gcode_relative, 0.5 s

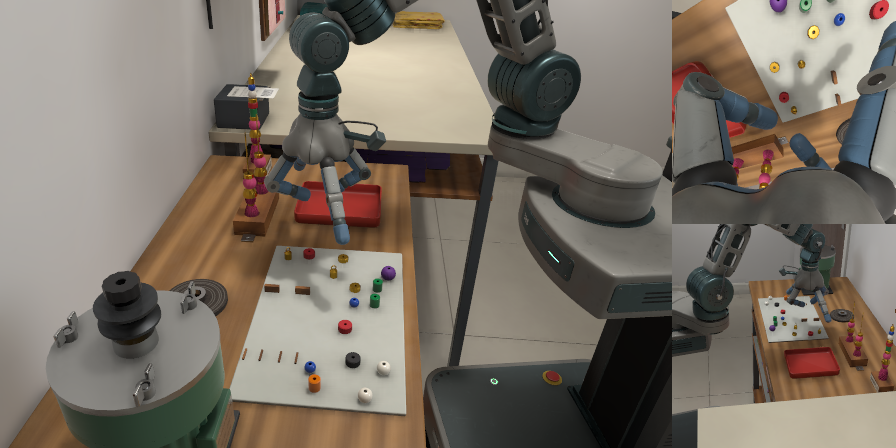R 528 -38 118, 0 -1 -100, 97 23 0, 26, tips 0 -23 127, 124 0 139, 0 23 127, -124 0 138. Base. Camera 571 719 555, -8 -84 -53, -100 9 1

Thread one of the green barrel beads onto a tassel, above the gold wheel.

G91 G1 X-69.8 Y70.7 Z-46.1 A0.3 B0.0 C-8.7 S26.4
